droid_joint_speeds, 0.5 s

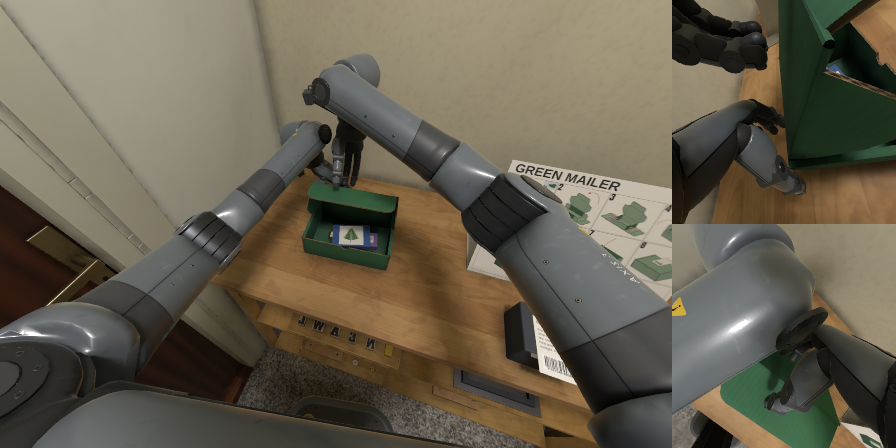R joints 78 12 -51 59 70 -102 60, 598 71 217, -63 6 -78, 78 -3 -63, 66, tips 17 6 124, 27 88 125, 6 88 125, -16 89 121. L joints 54 18 -26 55 61 -83 -51, 673 112 66, -8 15 -99, -23 96 17, 83, tips 16 3 124, 28 -97 125, 6 -96 125, -17 -96 121. Torso joints 686. Base. Head 8 50. Camera 126 11 617, 64 9 -77, 14 -99 0

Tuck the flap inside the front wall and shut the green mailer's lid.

[-0.34, 0.30, -0.12, 0.93, -0.43, 0.14, 0.45, 0.42, 0.000, 0.008, 0.000, -0.001, -0.010, -0.001, 0.000, -0.006, 0.000, 0.001, -0.011, 0.000, -0.08, 0.03, 0.01, 0.14, -0.02, -0.03, 0.05, 0.13, 0.000, 0.000, 0.000, 0.000, 0.000, 0.000, 0.000, 0.000, 0.000, 0.000, 0.000, 0.000, 0.000, 0.000, 0.000, 0.000, 0.00, 0.00]
